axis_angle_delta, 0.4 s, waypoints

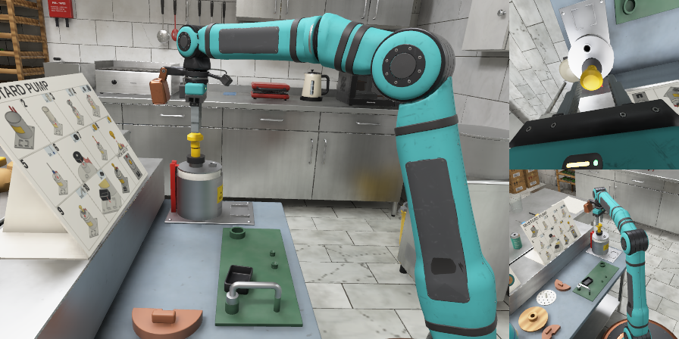R 430 -640 269, 0 0 -100, 34 94 0, 50. Camera 666 336 469, -38 -87 -31, -92 38 5

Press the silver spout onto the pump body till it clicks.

position: 1.4 15.7 -2.5; rotation: -0.39 -0.91 -0.10 4.3; gripper: 3.2
